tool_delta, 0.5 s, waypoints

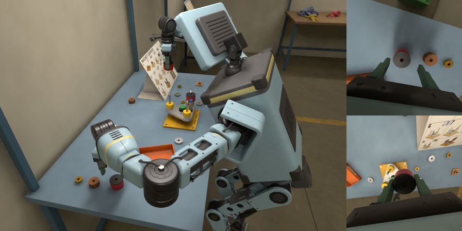R -32 481 1215, 0 100 1, 12 -1 99, 53. L -246 704 645, 0 100 0, -98 0 20, 74. Base. Camera 774, -1 56 83, 100 1 0

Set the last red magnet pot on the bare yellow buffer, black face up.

R485414591501500499490 L501493508 B500500500
